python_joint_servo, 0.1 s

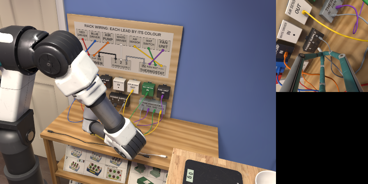R joints 6 34 -54 96 -38 -52 -91, 584 -195 845, 85 -10 -51, -51 6 -86, 0, tips 0 0 199, 5 5 201, -5 5 201. Torso joints 514. Base. Camera -520 -508 1629, 86 12 -50, 17 -99 4
arm.servo_j([0.108, 0.597, -0.937, 1.669, -0.671, -0.908, -1.592])
arm.gripper.move(0.000)
arm.move_thumb(0.000, 0.000, 0.199)
arm.move_index(0.005, 0.005, 0.201)
arm.move_middle(-0.005, 0.005, 0.201)
torso.move(0.514)
base.move(0.000, 0.000, 0.000)

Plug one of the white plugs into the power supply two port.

arm.servo_j([0.165, 0.555, -0.933, 1.565, -0.652, -0.868, -1.585])
arm.gripper.move(0.061)
arm.move_thumb(0.000, 0.030, 0.184)
arm.move_index(-0.035, -0.020, 0.176)
arm.move_middle(0.035, -0.020, 0.176)
